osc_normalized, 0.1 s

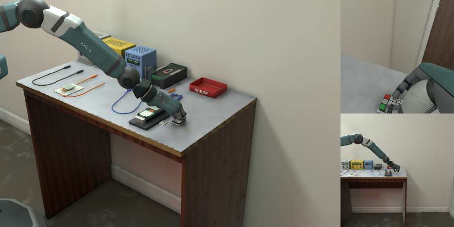R 726 414 826, 7 55 -83, 99 -12 0, 7, tips 15 31 124, 16 63 125, 7 45 63. Base. Camera 1384 -727 1538, -46 76 -47, 85 52 0

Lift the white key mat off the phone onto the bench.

[0.000, 0.000, -0.009, 0.000, 0.000, 0.000, 1.00, -0.003, -0.016, 0.003, -0.004, 0.016, 0.003, 0.000, 0.000, 0.000, 0.000, 0.000, 0.000]
